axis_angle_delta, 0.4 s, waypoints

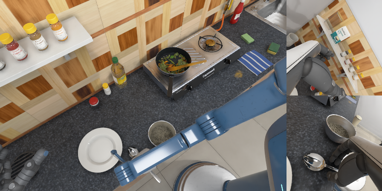R 573 -82 26, 16 -3 -99, -70 -71 -9, 33, tips 21 39 177, 33 94 178, 9 94 178, -14 57 94, -30 55 85. L 830 69 675, 2 -100 1, -98 -2 19, 136, tips 21 15 175, 30 -148 177, 6 -149 178, -18 -150 173, -40 -147 146. Camera 471 118 1123, 13 -50 -86, -98 -17 -5

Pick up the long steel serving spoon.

right position: -2.9 1.5 1.3; rotation: 0.68 -0.71 0.20 13.2; gripper: 3.5; thumb: 0.0 0.0 0.0; index: 0.0 0.0 0.0; middle: 0.0 0.0 0.0; ring: 0.0 0.1 0.0; little: 0.0 0.1 -0.1
left position: 0.0 -0.1 0.0; rotation: 0.95 -0.23 -0.19 0.1
